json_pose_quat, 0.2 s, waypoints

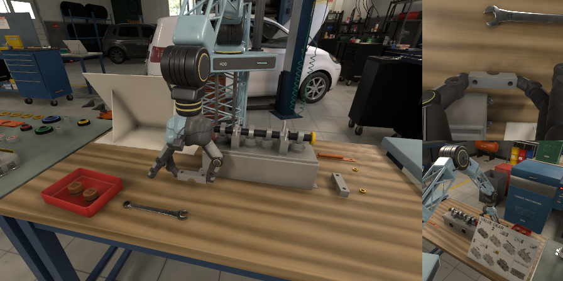R 765 -279 53, 0 0 -100, -40 -91 0, 75, tips 0 -50 176, 30 108 171, 0 48 178, -30 104 172. Base. Camera 1221 -312 394, -87 16 -47, 18 98 0
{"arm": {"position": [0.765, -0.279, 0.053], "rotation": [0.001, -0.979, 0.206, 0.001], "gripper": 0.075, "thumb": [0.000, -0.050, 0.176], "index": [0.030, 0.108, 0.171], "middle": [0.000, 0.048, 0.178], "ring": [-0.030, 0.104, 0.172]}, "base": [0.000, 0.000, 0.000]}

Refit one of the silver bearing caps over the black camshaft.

{"arm": {"position": [0.764, -0.279, 0.054], "rotation": [0.001, -0.979, 0.206, 0.002], "gripper": 0.061, "thumb": [0.000, -0.028, 0.173], "index": [0.030, 0.109, 0.170], "middle": [0.000, 0.014, 0.170], "ring": [-0.030, 0.099, 0.175]}}
